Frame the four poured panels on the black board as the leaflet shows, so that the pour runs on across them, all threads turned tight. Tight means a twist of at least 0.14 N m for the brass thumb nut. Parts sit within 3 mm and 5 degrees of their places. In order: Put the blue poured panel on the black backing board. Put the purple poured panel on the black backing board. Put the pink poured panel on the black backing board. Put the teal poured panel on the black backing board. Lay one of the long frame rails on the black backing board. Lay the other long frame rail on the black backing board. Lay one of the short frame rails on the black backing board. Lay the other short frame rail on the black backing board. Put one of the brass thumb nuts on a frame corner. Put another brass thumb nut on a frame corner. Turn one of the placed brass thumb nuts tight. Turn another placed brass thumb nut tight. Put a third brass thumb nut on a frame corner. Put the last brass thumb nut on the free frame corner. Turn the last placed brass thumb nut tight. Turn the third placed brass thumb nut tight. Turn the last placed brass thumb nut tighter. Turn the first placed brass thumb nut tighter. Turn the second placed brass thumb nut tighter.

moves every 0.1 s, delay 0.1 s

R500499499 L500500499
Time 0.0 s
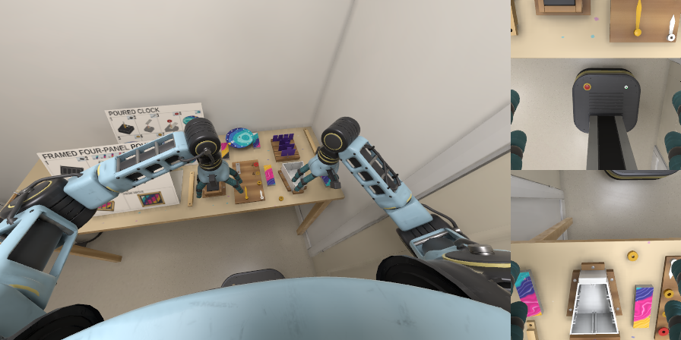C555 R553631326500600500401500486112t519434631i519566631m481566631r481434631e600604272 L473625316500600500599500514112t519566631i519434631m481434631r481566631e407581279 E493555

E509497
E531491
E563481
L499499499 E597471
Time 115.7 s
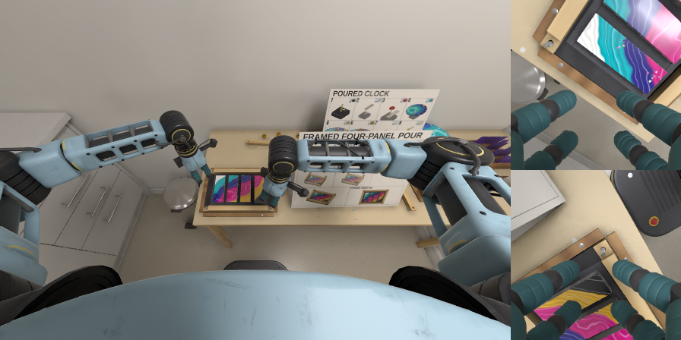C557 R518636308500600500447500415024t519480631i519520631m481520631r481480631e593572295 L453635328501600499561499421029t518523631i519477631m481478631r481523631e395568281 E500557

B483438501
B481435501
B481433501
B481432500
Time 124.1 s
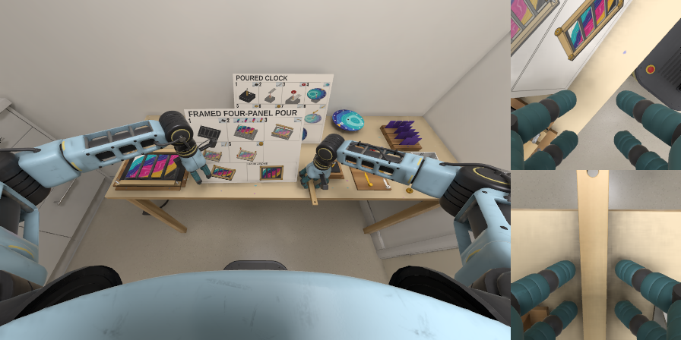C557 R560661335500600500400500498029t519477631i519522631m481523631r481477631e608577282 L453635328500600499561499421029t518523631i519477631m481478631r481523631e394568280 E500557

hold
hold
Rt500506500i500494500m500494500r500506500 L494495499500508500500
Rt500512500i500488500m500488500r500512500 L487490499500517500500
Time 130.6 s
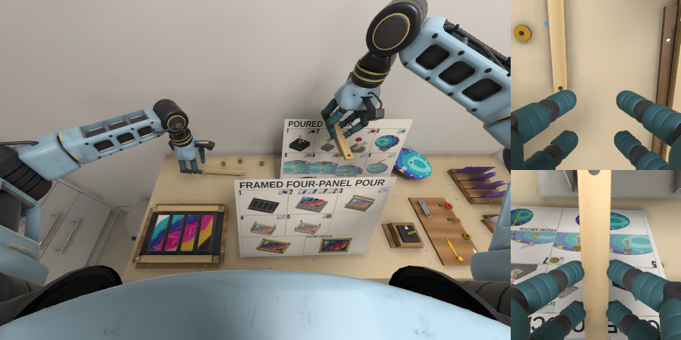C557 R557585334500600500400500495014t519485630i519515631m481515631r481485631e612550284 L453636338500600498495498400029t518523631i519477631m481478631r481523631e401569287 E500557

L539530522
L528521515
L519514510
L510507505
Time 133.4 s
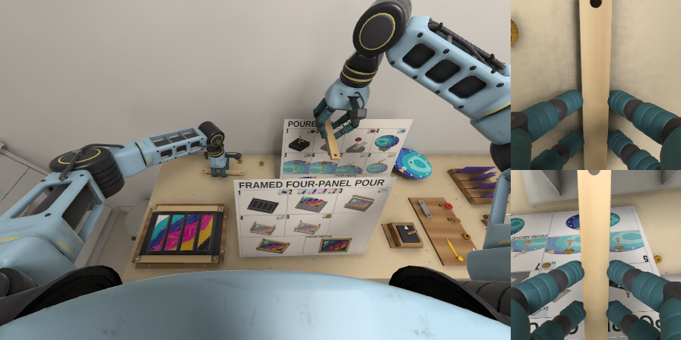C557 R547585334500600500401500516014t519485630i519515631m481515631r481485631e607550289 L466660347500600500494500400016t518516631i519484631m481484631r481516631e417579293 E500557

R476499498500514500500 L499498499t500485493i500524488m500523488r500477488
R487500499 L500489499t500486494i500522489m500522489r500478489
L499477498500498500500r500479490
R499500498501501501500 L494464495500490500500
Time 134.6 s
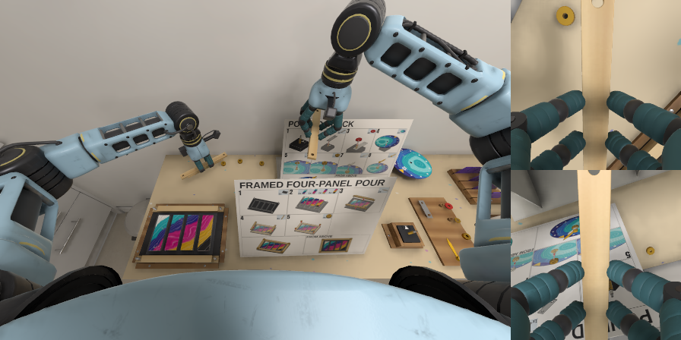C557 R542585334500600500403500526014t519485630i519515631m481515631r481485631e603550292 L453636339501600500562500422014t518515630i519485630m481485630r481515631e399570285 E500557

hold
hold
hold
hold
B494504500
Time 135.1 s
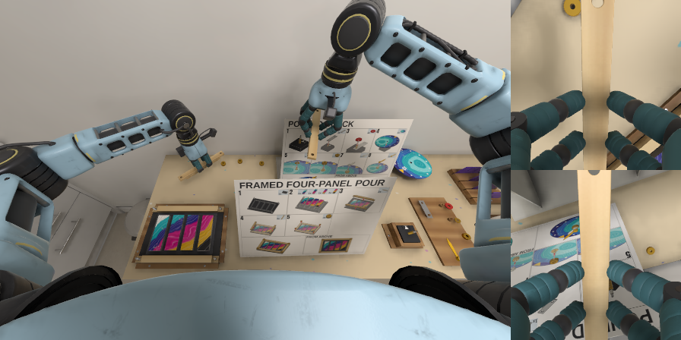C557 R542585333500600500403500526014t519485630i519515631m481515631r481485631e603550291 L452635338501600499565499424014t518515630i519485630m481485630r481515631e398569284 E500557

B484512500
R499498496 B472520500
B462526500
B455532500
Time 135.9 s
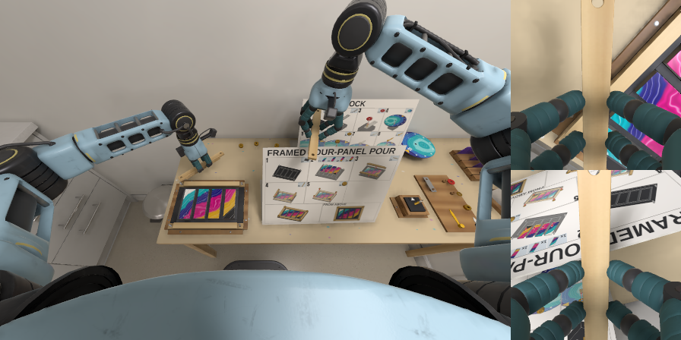C557 R542585334500600500403500526014t519485630i519515631m481515631r481485631e604550292 L452635339501600500565499424014t518515630i519485630m481485630r481515631e399569285 E500557

B462527500
B471520500
B482512500
hold
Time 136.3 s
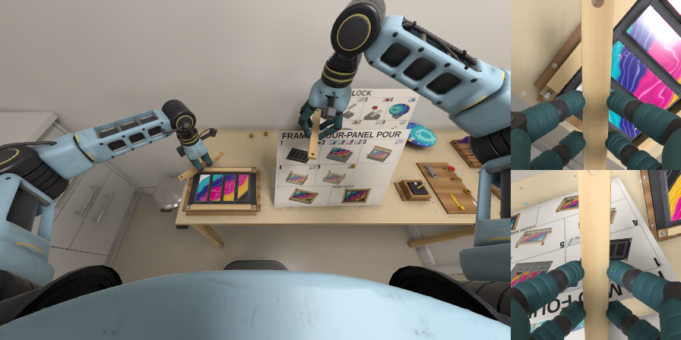C557 R543585334500600500403500526014t519485630i519515631m481515631r481485631e605550293 L453635340501600500565499424014t518515630i519485630m481485630r481515631e400570286 E500557

hold
hold
hold
hold
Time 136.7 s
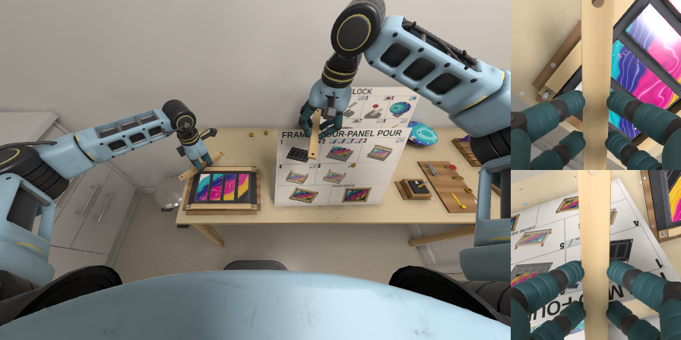C558 R542585333500600500403500526014t519485630i519515631m481515631r481485631e603550291 L452635338500600499565499424014t518515630i519485630m481485630r481515631e398569284 E500557

hold
hold
hold
R491500499500498500500 L497504497500494500500
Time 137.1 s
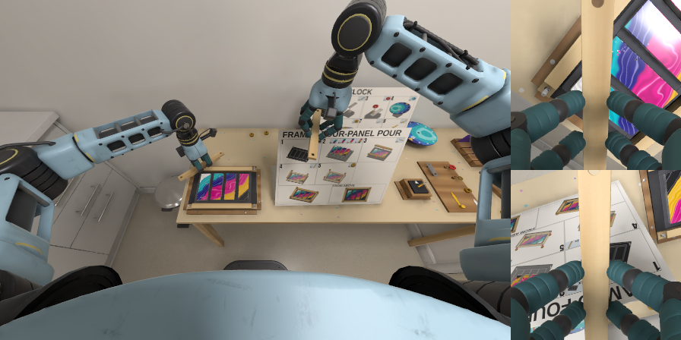C557 R542585334500600500403500526014t519485630i519515631m481515631r481485631e603550292 L452635339501600500565499424014t518515630i519485630m481485630r481515631e398569285 E500557

R478499496500496500500 L492509493500486500500
R459499493501493500500e475490516 L485517488500474500500
R444499492501490500500e463486521 L479523484500464500500
R433499491501488500500e454487523 L476527483500458500500
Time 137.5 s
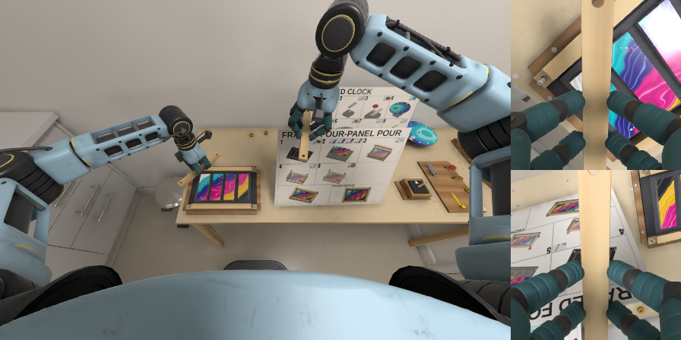C557 R530585332500600501402500518014t519485630i519515631m481515631r481485631e596548296 L448640335501600500583499444014t518515630i519485630m481485630r481515631e395571281 E500557

R429501491500487500500e447494523 L476528482499458500500
R431511491501487501500e446500520 L479525484499463500500
R439525491501488501500 L483520487500469501500
R458544493501492501500 L488514490500477501500
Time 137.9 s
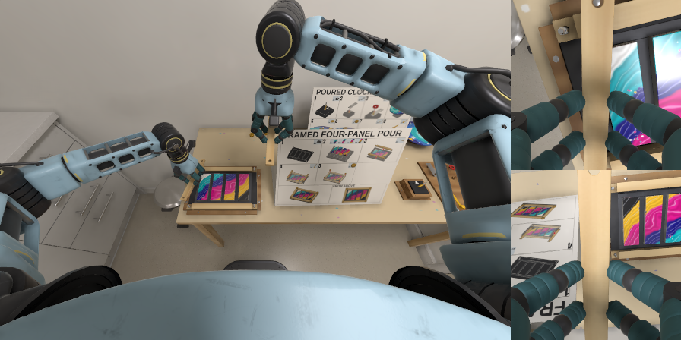C557 R507588329501600501400500503014t519485630i519515631m481515631r481485631e578547303 L441649330501600499599499487014t518515630i519485630m481485630r481515631e392573275 E500557

R477560496 L493509493500485501500
R492570498500498501500 L497504495500492500500
R499573499
R502574499
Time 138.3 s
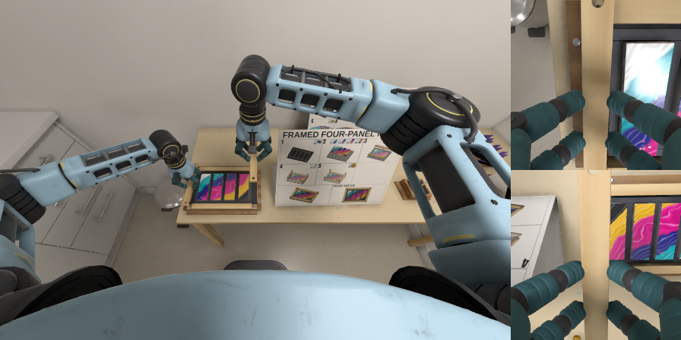C557 R501614329500600500400500499014t519485630i519515631m481515631r481485631e573557304 L438652328501600499600499501014t518515630i519485630m481485630r481515631e390574273 E500557

R501574498501500501500
R501572498
R502568498
R502560499
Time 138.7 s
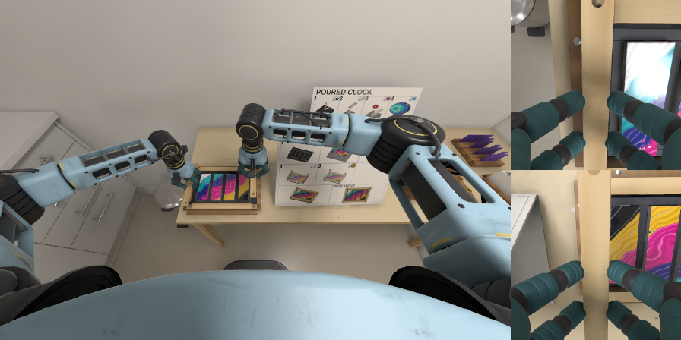C557 R501636329500600501400500499014t519485630i519515631m481515631r481485631e572569303 L438652328501600499600499501014t518515630i519485630m481485630r481515631e390574273 E500557

R502550499
R502536499
R502524498
R502513498
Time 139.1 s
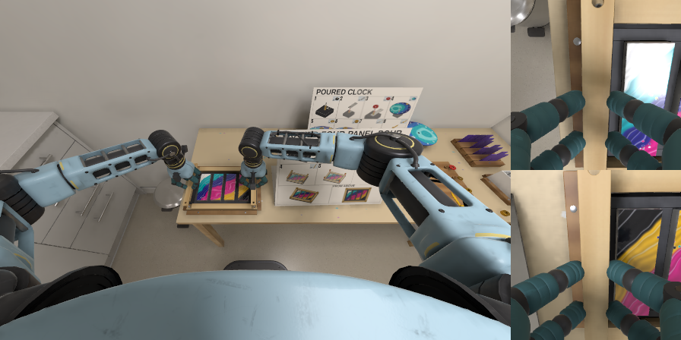C557 R501651328500600501400500499014t519485630i519515631m481515631r481485631e570576301 L438652328501600499600499501014t518515630i519485630m481485630r481515631e390574273 E500557

hold
hold
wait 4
L502499499
hold
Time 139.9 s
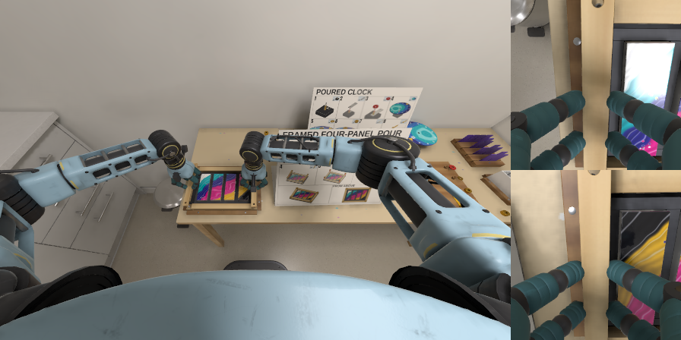C557 R501652328500600501400500499014t519485630i519515631m481515631r481485631e570577301 L438652328501600499600499501014t518515630i519485630m481485630r481515631e390574273 E500557

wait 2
L501500499
R501501501 L501502499t500488495m500522489
R501504502t500512495i500478489m500478488 L501504498
R501505502 L502505498500499500500
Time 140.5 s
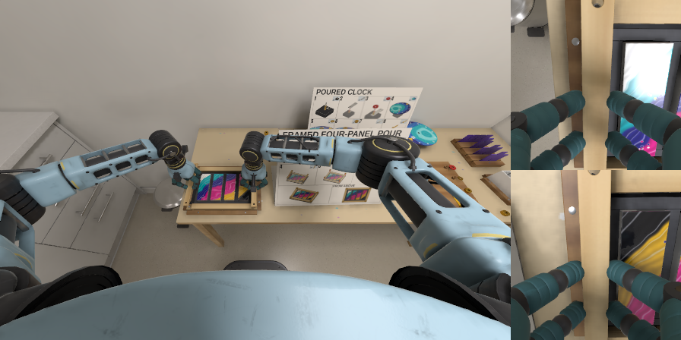C557 R501652329500600501400500499014t519485630i519515631m481515631r481485631e570577301 L439652328501600499600499501014t518515630i519485630m481485630r481515631e391574273 E500557

R501506501 L502505497
R501506501 L501506498
R502506500 L500506498
R502506499 L500506499
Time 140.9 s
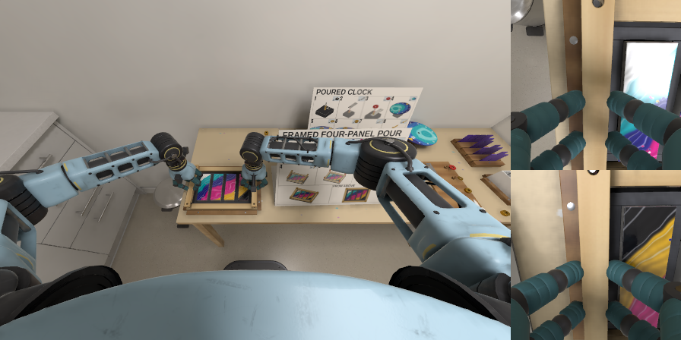C557 R501654330500600501400500499014t519484630i519515630m481515630r481484631e569578300 L439654328501600499600499502014t518515630i519485630m481485630r481515631e391575273 E500557

R502507500501500500500 L500506499
R501507500t500513495i500479490m500479490r500522489 L501506500
R501507500 L501505499
R501507499 L501505499
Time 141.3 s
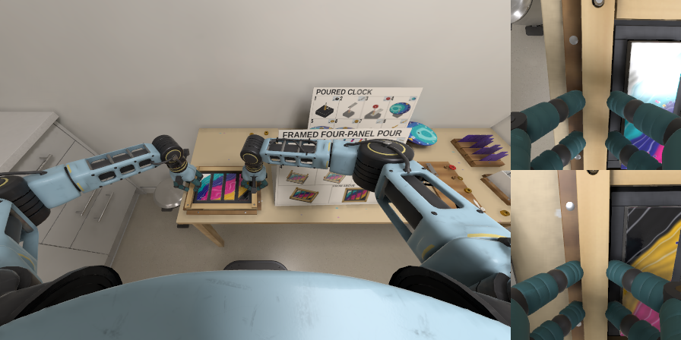C557 R501657330500600502400500499014t519484630i519514630m481515630r481484631e569579300 L439657328501600499600499502014t518515630i519485630m481485630r481515631e392576274 E500557

hold
R501502499 L501502499
hold
hold
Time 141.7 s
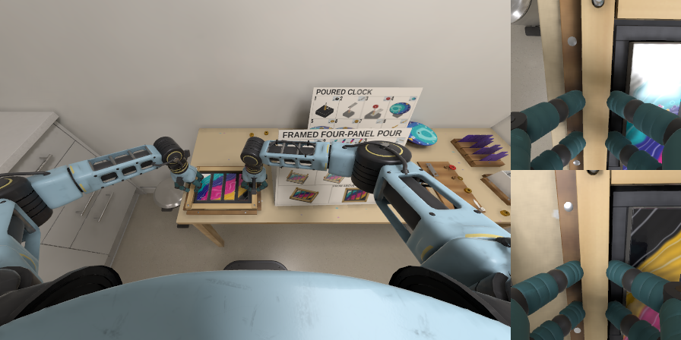C557 R501658330500600502400500499014t519484630i519514630m481515630r481484630e568580300 L439658328501600499600499502014t518515630i519485630m481485630r481515631e392576274 E500557

Rt500512495i500481491m500481491r500520490 Lt500489496i500520491m500520491r500481491
Rt500505499i500491497m500491497r500509497 Lt500495499i500509497m500509497r500491497
Rt500499500i500501500m500501500r500499500 Lt500501500i500499500m500499500r500501500
R501498499t500498500i500503500m500503500r500498500 L501498499t500502500i500497500m500497500r500502500
R501488499t500498500r500498500e501491504 L501491499t500502500r500502500
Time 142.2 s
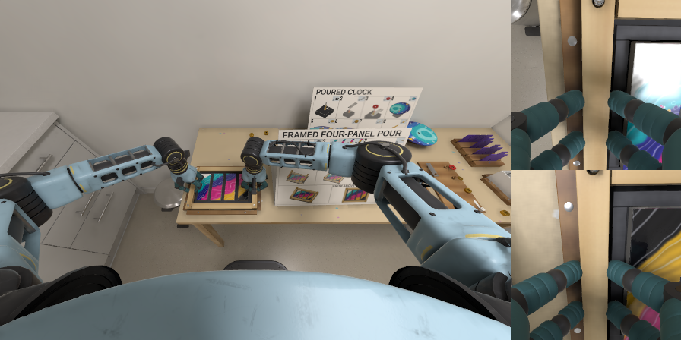C557 R501658330500600502400500499017t519482631i519516630m481516630r481482631e569580300 L439658328501600499600499502018t518516630i519483631m481482631r481516631e392576273 E500557

R500477497499500500500 L501481499
R501467486 L503467498
R501464472i500502500m500501500r500499500 L507459495500498501500t500501500i500499500r500502500
R501474451499500500500t500499500i500502500m500502500 L518458487500495501500t500502500m500499500r500503500
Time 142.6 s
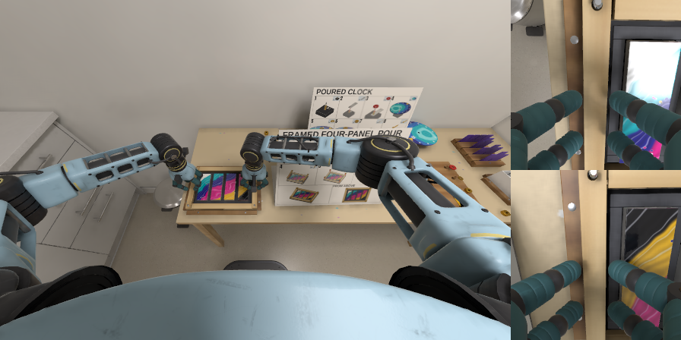C557 R501649326500600501400500499020t519481631i519518631m481518630r481481631e572575301 L440649327501600500600499502020t518518630i519482630m481482630r481518631e390573272 E500557

R503485435499498500500m500502501r500499500 L528462480500491500500i500498500
R511490430499489500500t500499500i500502500 L531470477500491500500i500499501m500499501
R521485439499478500500r500499500 L529476479499491500500t500501501m500499501
R535477467499463499500e535479495 L522483484499493500500
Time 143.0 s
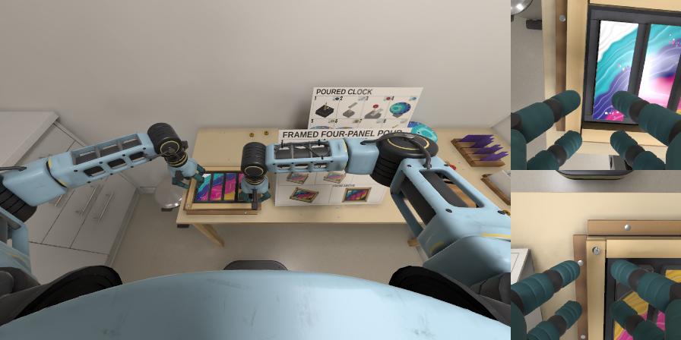C557 R503644307499600502400499492023t519480631i519520631m481520631r481480631e580574300 L448638322501600500599499511023t518520630i519480631m481481631r481520631e390571273 E500557

R546470496499451499500 L515489489
R552465517499445499500 L509494494
R552465525499444499500 L505498497500499500500
R546468525499450498500 L502499499
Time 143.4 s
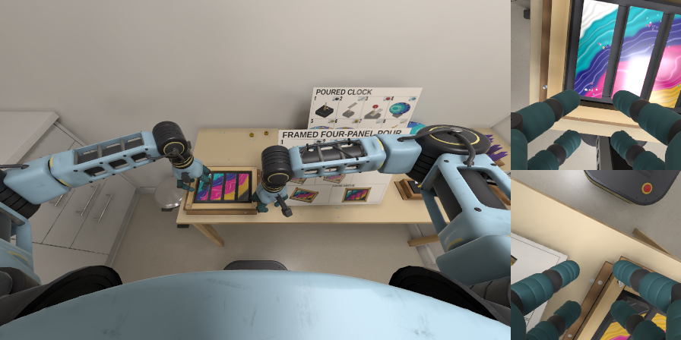C557 R518634305499600501420500440024t519480631i519520631m481520631r481480631e596563296 L452635319501600500599499516024t518520631i519480631m481480631r481520631e390571274 E500557

R539473521500457498500
R528480515500469499500
R519486510500479499500
R511492505500488499500
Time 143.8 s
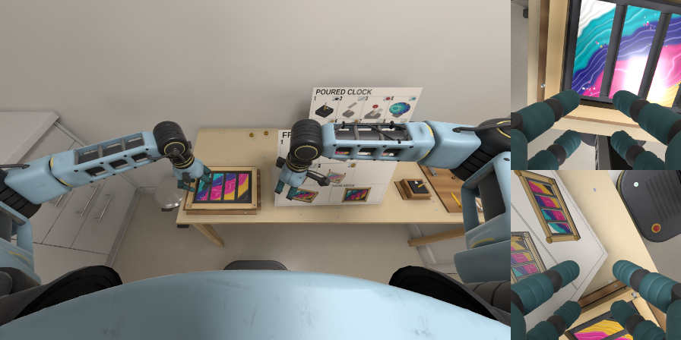C557 R531625313499600501457500410024t519480631i519520631m481520631r481480631e604558291 L453635319501600500599499516024t518520631i519480631m481480631r481520631e390571274 E500557

hold
hold
R500500499500500500500
hold
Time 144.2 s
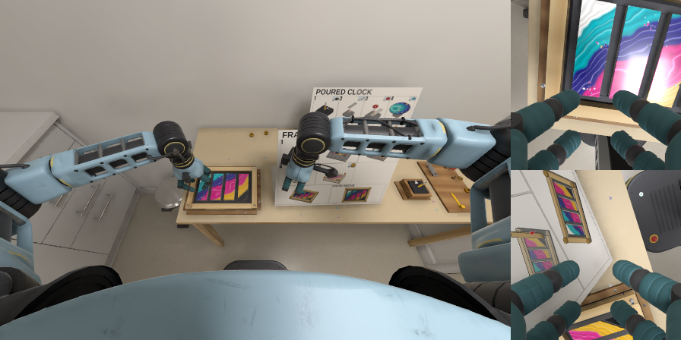C557 R532624314500600500464500407024t519480631i519520631m481520631r481480631e605557291 L453635319501600500599499516024t518520631i519480631m481480631r481520631e390571274 E500557

hold
B500497500
B499491500
B497484500
B496478500
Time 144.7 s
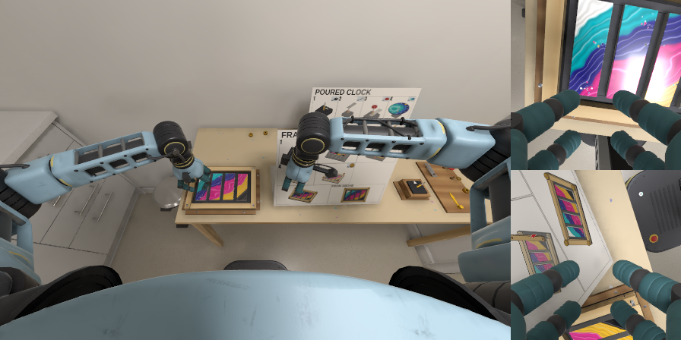C557 R533624313500600500464500407024t519480631i519520631m481520631r481480631e606557290 L453635318501600500599499516024t518520631i519480631m481480631r481520631e392571274 E500557

B496472500
B495466500
B494460500
B494454500
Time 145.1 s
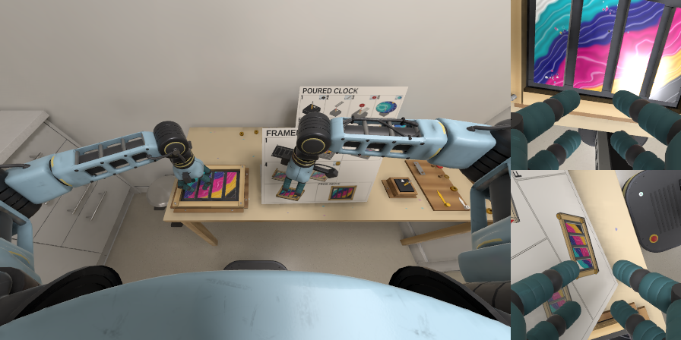C557 R533624313500600500464500407024t519480631i519520631m481520631r481480631e605557290 L453635319501600500599499516024t518520631i519480631m481480631r481520631e391571274 E500557

B493450501
B492445501
B491441500
B491437500
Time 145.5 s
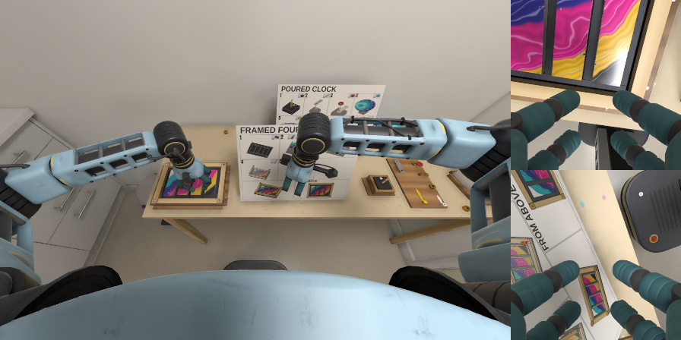C557 R533624313500600500464500407024t519480631i519520631m481520631r481480631e605557290 L453635319501600500599499516024t518520631i519480631m481480631r481520631e391571274 E500557

B490435500
B490432500
B490430500
B490429500
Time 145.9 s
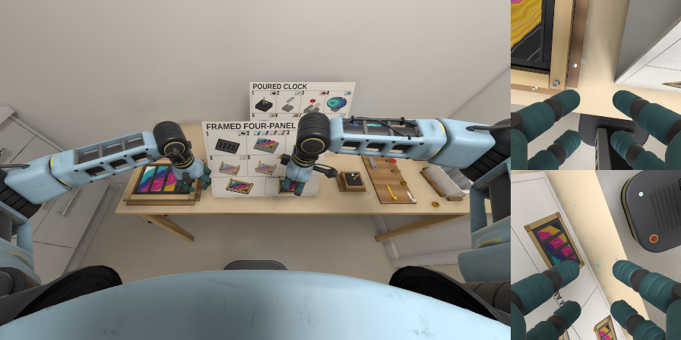C557 R532624314500600500464500407024t519480631i519520631m481520631r481480631e605557291 L453635319501600500599499516024t518520631i519480631m481480631r481520631e390571274 E500557

B489428500
B489428500
B489428500
B490429500
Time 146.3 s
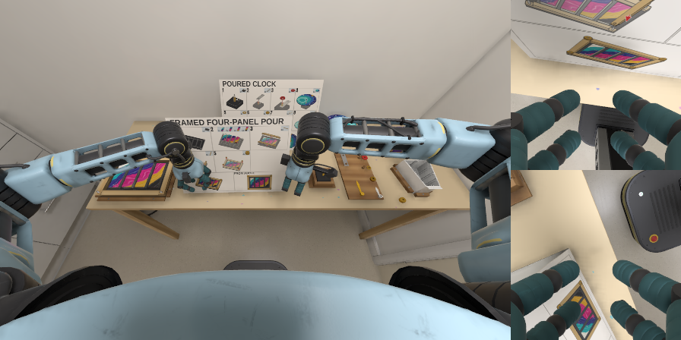C557 R532624314500600500464500407024t519480631i519520631m481520631r481480631e601558291 L452635319501600500599499516024t518520631i519480631m481480631r481520631e386571275 E500557

B490431501
B490434501
B490436500
B491439500
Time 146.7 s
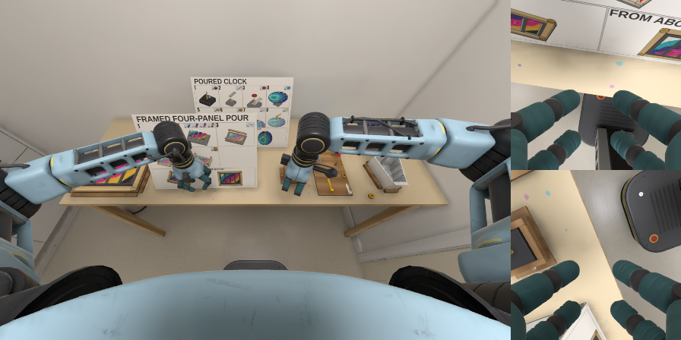C557 R532624314500600500464500407024t519480631i519520631m481520631r481480631e604558291 L452635319501600500599499516024t518520631i519480631m481480631r481520631e390571274 E500557

B492443500
B493448500
B493453500
B494458500
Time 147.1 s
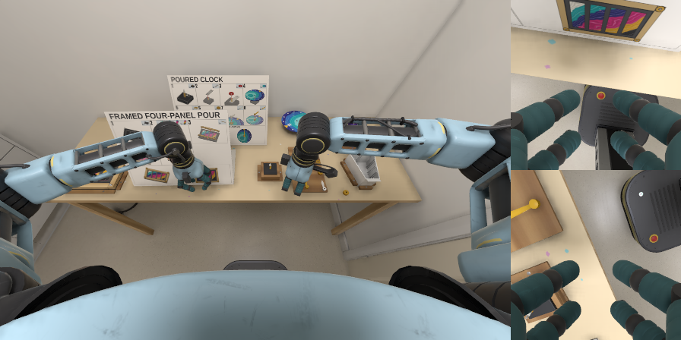C557 R532624314499600500464500407024t519480631i519520631m481520631r481480631e604558291 L452635319501600500599500516024t518520631i519480631m481480631r481520631e389571274 E500557

B494463500
B495469500
B496475500
B498481500
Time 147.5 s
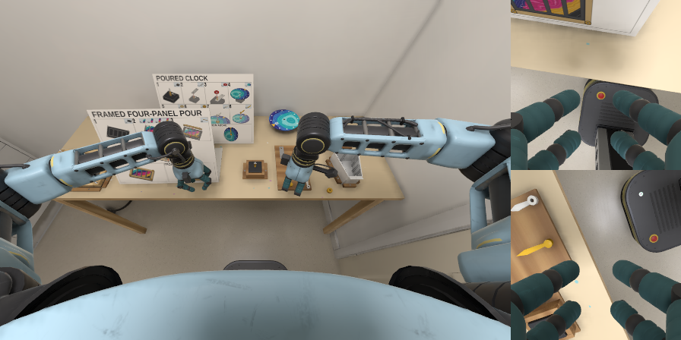C557 R532624314499600500464500407024t519480631i519520631m481520631r481480631e603558291 L452635319500600500599500516024t518520631i519480631m481480631r481520631e388571275 E500557

B498488500
B499495500
hold
hold
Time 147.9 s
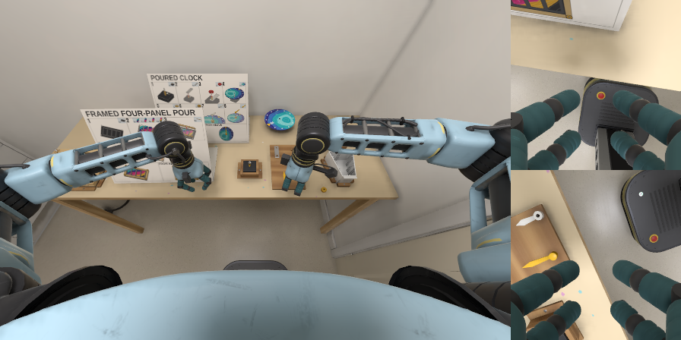C557 R532624314500600500464500407024t519480631i519520631m481520631r481480631e604558291 L452635319501600500599499516024t518520631i519480631m481480631r481520631e390571275 E500557

hold
hold
hold
R510506502500495500500t500496500i500504500m500504500r500496500 Lt500504500i500496500m500496500r500504500
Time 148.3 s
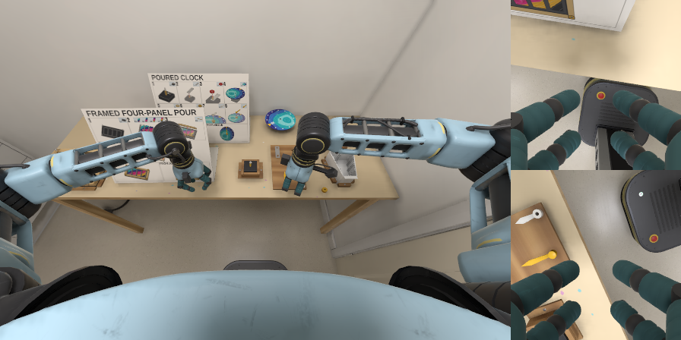C557 R532624314500600500464500407024t519480631i519520631m481520631r481480631e605557291 L452635319501600500599499516024t518520631i519480631m481480631r481520631e390571274 E500557

R521514506500490500500
R538526512500481500500
R552535516500475500500
R561541519501471500500
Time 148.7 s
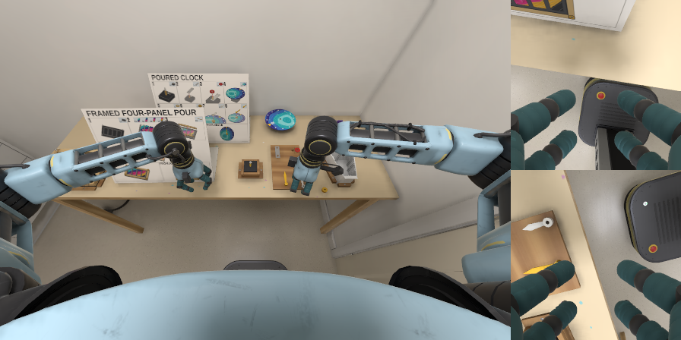C557 R543632318500600500482500402032t519476631i519524631m481524631r481476631e611560285 L453635319501600500599499516032t518524631i519477631m481476631r481524631e390571274 E500557

R562541519501470500500
R557537517501473500500
R547531514501477499500
R535523511501483499500
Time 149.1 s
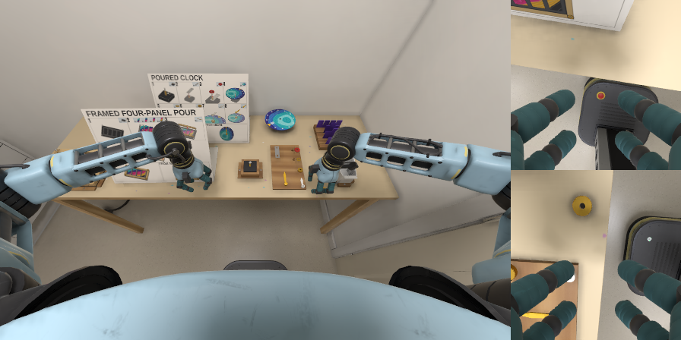C557 R563645324499600500515500401032t519476631i519524631m481524631r481476631e617563277 L452635319501600500599499516032t518524631i519476631m481476631r481524631e390571274 E500557

R523516508501488499500
R513508504e500499500
hold
hold
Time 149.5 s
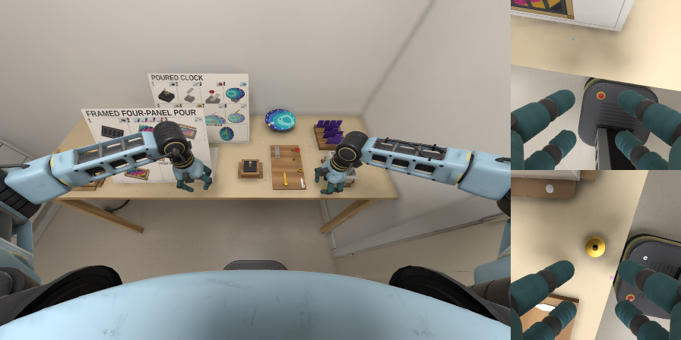C557 R569649326500600500525500403032t519476631i519524631m481524631r481476631e618563276 L452635319501600500599499516032t518524631i519476631m481476631r481524631e390571274 E500557

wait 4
L499500499
hold
hold
hold
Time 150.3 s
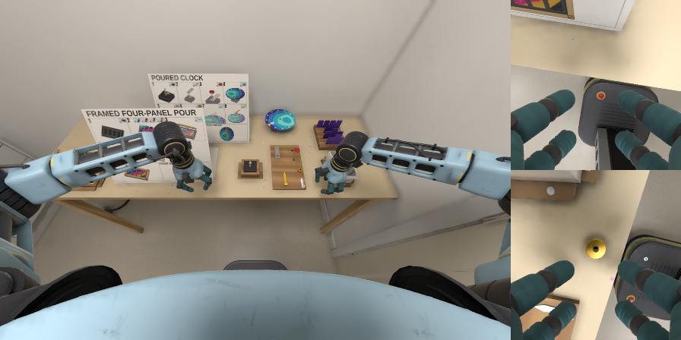C557 R569649326500600500525500403032t519476631i519524631m481524631r481476631e618563276 L452635319501600500599499516032t518524631i519476631m481476631r481524631e390571274 E500557

R500510499
R500520500
R500527500
R500527500
